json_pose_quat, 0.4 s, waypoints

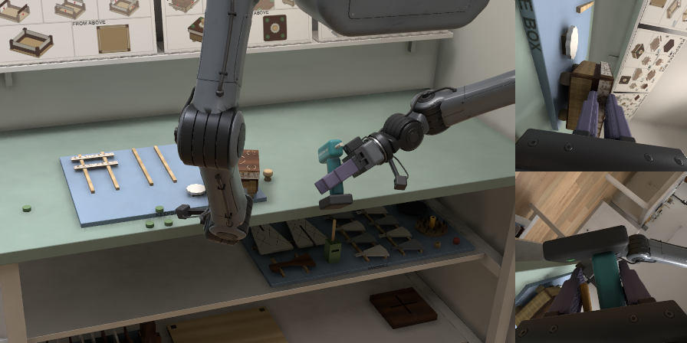R 119 20 896, -14 91 -40, -79 14 59, 51. L 279 184 857, 94 -33 1, 0 0 100, 15. Base. Camera -1166 676 1630, 83 -33 -44, -35 -94 4
{"right": {"position": [0.119, 0.020, 0.896], "rotation": [0.191, -0.408, 0.730, 0.514], "gripper": 0.051}, "left": {"position": [0.279, 0.184, 0.857], "rotation": [0.580, 0.575, 0.408, 0.409], "gripper": 0.015}, "base": [0.000, 0.000, 0.000]}

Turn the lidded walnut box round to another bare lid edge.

{"right": {"position": [0.119, 0.020, 0.897], "gripper": 0.050}, "left": {"position": [0.303, 0.204, 0.857], "rotation": [0.655, 0.653, 0.269, 0.270], "gripper": 0.006}}
